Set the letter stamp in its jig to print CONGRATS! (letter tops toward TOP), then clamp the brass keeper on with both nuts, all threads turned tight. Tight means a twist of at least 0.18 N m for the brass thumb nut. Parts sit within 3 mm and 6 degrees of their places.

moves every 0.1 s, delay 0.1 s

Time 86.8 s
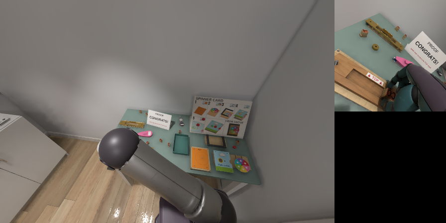C544 R435686353501600500518500598015t515525624i515568626m506543573r490540565l478539559e471562289 E498544

R508468502
R519462508t500502500i500498499
R535464516e531471506
R551470524t500501500i500499500
R564477530500501500500
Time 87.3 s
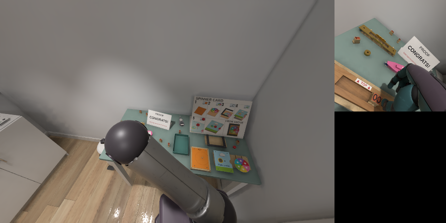C544 R442672357500600500518500598013t515527624i515567625m506543574r490540566l479539560e482551290 E498544

R571483533
R575488534
R575491534
R576495535
R576498535
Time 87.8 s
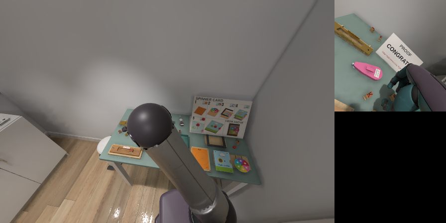C544 R472666371500600500518500598013t515527624i515567626m506543574r490540566l479539560e493544295 E498544

R576502535
R575505535501501501500
R575508535
R573512534
R569514532500501500500
